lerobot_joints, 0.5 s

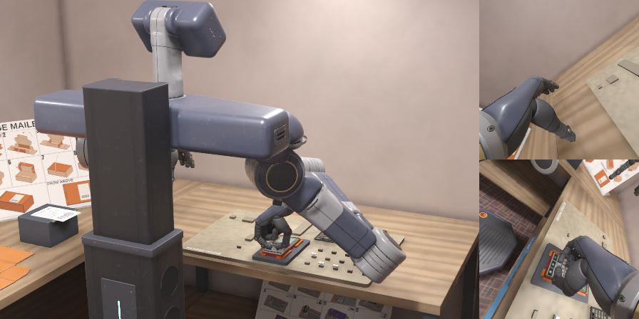R joints 50 48 -82 112 65 -84 -31, 370 -80 29, 2 -14 -99, 11 99 -13, 2, tips 17 34 106, 19 57 108, 6 43 70, -10 41 62, -22 40 56. L joints 7 25 8 128 9 -101 -9, 467 251 161, 26 0 -97, -97 0 -26, 96, tips 15 12 123, 21 -106 124, 4 -106 125, -13 -107 122, -28 -104 102. Torso joints 519. Base. Camera -1191 -782 760, 86 44 -28, 45 -89 -2
{"right_j1.pos": 50.1, "right_j2.pos": 47.8, "right_j3.pos": -82.1, "right_j4.pos": 111.6, "right_j5.pos": 65.3, "right_j6.pos": -84.1, "right_j7.pos": -31.4, "right_grip.pos": 2, "right_thumb_x.pos": 17.3, "right_thumb_y.pos": 33.7, "right_thumb_z.pos": 106.4, "right_index_x.pos": 18.9, "right_index_y.pos": 57.5, "right_index_z.pos": 107.9, "right_middle_x.pos": 6.4, "right_middle_y.pos": 43.2, "right_middle_z.pos": 70.0, "right_ring_x.pos": -9.9, "right_ring_y.pos": 41.1, "right_ring_z.pos": 61.6, "right_little_x.pos": -21.7, "right_little_y.pos": 40.2, "right_little_z.pos": 55.6, "left_j1.pos": 7.2, "left_j2.pos": 24.7, "left_j3.pos": 7.6, "left_j4.pos": 127.7, "left_j5.pos": 9.1, "left_j6.pos": -101.4, "left_j7.pos": -9.3, "left_grip.pos": 100, "left_thumb_x.pos": 15.0, "left_thumb_y.pos": 12.0, "left_thumb_z.pos": 123.1, "left_index_x.pos": 21.1, "left_index_y.pos": -105.7, "left_index_z.pos": 124.2, "left_middle_x.pos": 4.0, "left_middle_y.pos": -106.2, "left_middle_z.pos": 125.3, "left_ring_x.pos": -12.6, "left_ring_y.pos": -106.9, "left_ring_z.pos": 121.5, "left_little_x.pos": -28.2, "left_little_y.pos": -104.4, "left_little_z.pos": 102.2, "t1.pos": 519.3, "forward.pos": 0.0, "left.pos": 0.0, "turn_left.pos": 0.0}

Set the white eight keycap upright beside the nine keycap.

{"right_j1.pos": 49.8, "right_j2.pos": 47.8, "right_j3.pos": -82.0, "right_j4.pos": 111.4, "right_j5.pos": 65.3, "right_j6.pos": -84.1, "right_j7.pos": -31.3, "right_grip.pos": 5, "right_thumb_x.pos": 17.3, "right_thumb_y.pos": 32.2, "right_thumb_z.pos": 106.5, "right_index_x.pos": 18.9, "right_index_y.pos": 60.4, "right_index_z.pos": 108.1, "right_middle_x.pos": 6.4, "right_middle_y.pos": 43.2, "right_middle_z.pos": 70.6, "right_ring_x.pos": -9.9, "right_ring_y.pos": 41.1, "right_ring_z.pos": 62.5, "right_little_x.pos": -21.4, "right_little_y.pos": 40.3, "right_little_z.pos": 55.5, "left_j1.pos": 7.2, "left_j2.pos": 24.7, "left_j3.pos": 7.6, "left_j4.pos": 127.7, "left_j5.pos": 9.1, "left_j6.pos": -101.4, "left_j7.pos": -9.4, "left_grip.pos": 100, "left_thumb_x.pos": 15.0, "left_thumb_y.pos": 12.0, "left_thumb_z.pos": 123.1, "left_index_x.pos": 21.1, "left_index_y.pos": -105.7, "left_index_z.pos": 124.2, "left_middle_x.pos": 4.0, "left_middle_y.pos": -106.2, "left_middle_z.pos": 125.3, "left_ring_x.pos": -12.6, "left_ring_y.pos": -106.9, "left_ring_z.pos": 121.5, "left_little_x.pos": -28.2, "left_little_y.pos": -104.4, "left_little_z.pos": 102.2, "t1.pos": 519.3, "forward.pos": -0.1, "left.pos": 0.2, "turn_left.pos": 0.0}
